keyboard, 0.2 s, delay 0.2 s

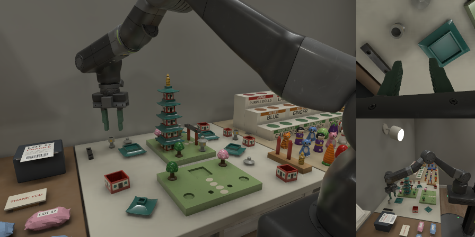R -229 237 768, 1 100 0, 100 -1 -6, 39. Base. Camera 333, 0 26 96, 100 2 0

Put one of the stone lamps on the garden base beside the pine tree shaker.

> a5 f6 w11
